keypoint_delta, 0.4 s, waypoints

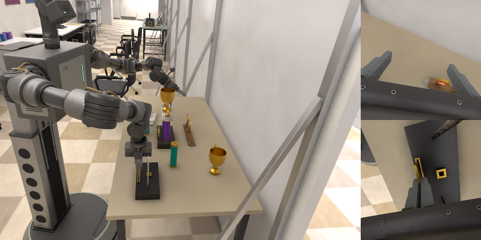R -137 692 894, -1 100 9, 99 0 12, 4. L 44 565 1557, 77 57 29, 36 0 -93, 110. Base. Camera 786, 3 45 89, 100 -7 0

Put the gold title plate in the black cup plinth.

R499517500495499499504499500 L501500500 B500500500
